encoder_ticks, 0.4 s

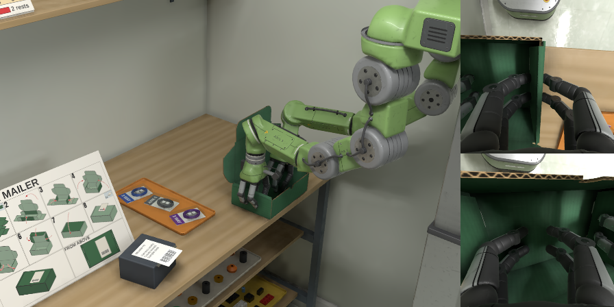R joints -7 3 34 48 51 -100 -55, 516 -55 25, 0 34 -94, -2 94 34, 28, tips 18 -22 146, 18 23 146, -18 23 147, -18 -22 146. L joints -14 -3 46 47 35 -108 -39, 502 90 42, 0 0 -100, -4 100 0, 12, tips 18 12 144, 18 -16 145, -18 -16 145, -18 12 144. Torso joints 797. Base. Camera -438 1439 1091, 54 -70 -47, -78 -62 3
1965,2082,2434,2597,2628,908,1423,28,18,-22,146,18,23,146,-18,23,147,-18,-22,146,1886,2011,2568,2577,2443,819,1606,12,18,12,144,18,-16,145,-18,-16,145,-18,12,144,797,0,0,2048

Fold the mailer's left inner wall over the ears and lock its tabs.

1967,2086,2422,2591,2625,921,1411,39,18,-32,148,18,23,146,-18,23,146,-18,-27,148,1885,2009,2577,2577,2449,807,1613,0,18,-1,137,18,10,132,-18,10,132,-18,-11,132,797,0,0,2048
